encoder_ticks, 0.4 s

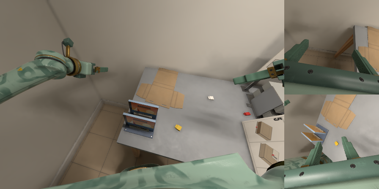R joints 49 124 -49 130 -49 54 -33, 331 -366 295, 38 54 -75, 30 -84 -45, 50. L joints 73 49 -72 111 61 -62 -120, 593 157 204, 70 -34 -63, -43 -90 1, 110. Torso joints 339. Base. Head -9 53. Camera 138 -11 547, 59 -9 -80, -15 -99 0
2601,3454,1489,3528,1489,2661,1677,50,2882,2604,1225,3306,2737,1338,680,110,339,0,0,2048,1950,2655

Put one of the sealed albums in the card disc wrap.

2397,3241,1646,3529,1434,2643,1504,50,2882,2605,1225,3307,2737,1339,680,110,339,0,0,2048,1951,2655
